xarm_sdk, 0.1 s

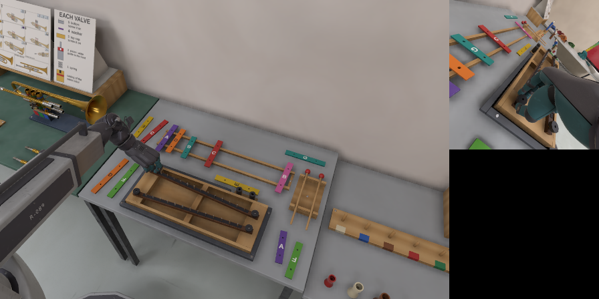R 603 194 65, 1 0 -100, 41 -91 0, 16, tips 15 32 122, 24 63 123, 6 64 122, -8 29 64, -17 31 56. Base. Camera 263 -474 1000, 48 43 -76, 68 -74 1
arm.set_servo_cartesian([603.2, 194.1, 64.6, 179.8, -0.6, 24.1])
arm.set_gripper_position(150)
arm.move_thumb(14.9, 31.8, 121.6)
arm.move_index(23.8, 62.8, 122.9)
arm.move_middle(5.5, 63.8, 122.2)
arm.move_ring(-7.6, 28.9, 64.2)
arm.move_little(-17.0, 31.3, 56.5)
base.move(0.0, 0.0, 0.0)

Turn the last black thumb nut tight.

arm.set_servo_cartesian([603.6, 194.1, 65.5, 179.5, -0.1, -4.4])
arm.set_gripper_position(13)
arm.move_thumb(17.0, 44.9, 117.6)
arm.move_index(21.9, 53.2, 120.4)
arm.move_middle(5.5, 57.2, 119.8)
arm.move_ring(-7.8, 29.2, 63.2)
arm.move_little(-16.5, 31.1, 57.4)
